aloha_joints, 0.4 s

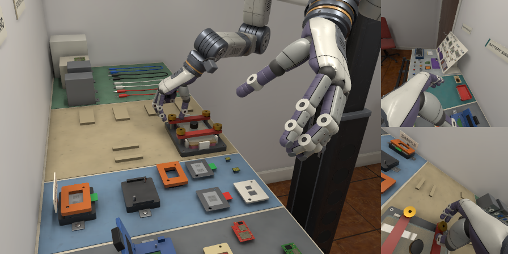R joints -8 12 -36 114 -24 -77 52, 393 -96 58, 0 0 -100, 97 -22 0, 34, tips 15 22 125, 24 71 125, 6 71 125, -10 40 66, -22 39 59. L joints -20 64 8 138 14 -88 142, 447 428 306, 70 -12 -70, -3 -99 13, 96, tips 15 12 123, 21 -106 124, 4 -106 125, -13 -107 122, -28 -104 102. Torso joints 900. Base. Camera 674 750 480, -33 -83 -46, -93 36 3
[-0.342, 1.113, 0.141, 2.401, 0.252, -1.544, 2.479, 1.00, 0.015, 0.012, 0.123, 0.021, -0.106, 0.124, 0.004, -0.106, 0.125, -0.013, -0.107, 0.122, -0.028, -0.104, 0.102, -0.144, 0.213, -0.633, 1.994, -0.419, -1.339, 0.915, 0.35, 0.015, 0.022, 0.125, 0.024, 0.071, 0.125, 0.006, 0.071, 0.125, -0.010, 0.040, 0.066, -0.022, 0.039, 0.059, 0.900, 0.000, 0.000, 0.000]

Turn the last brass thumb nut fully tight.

[-0.339, 1.113, 0.138, 2.402, 0.252, -1.546, 2.479, 1.00, 0.015, 0.012, 0.123, 0.021, -0.106, 0.124, 0.004, -0.106, 0.125, -0.013, -0.107, 0.122, -0.028, -0.104, 0.102, -0.127, 0.260, -0.647, 2.067, -0.333, -1.357, 0.808, 0.35, 0.015, 0.022, 0.125, 0.024, 0.071, 0.125, 0.007, 0.072, 0.125, -0.010, 0.041, 0.065, -0.021, 0.039, 0.059, 0.900, 0.000, 0.000, 0.000]
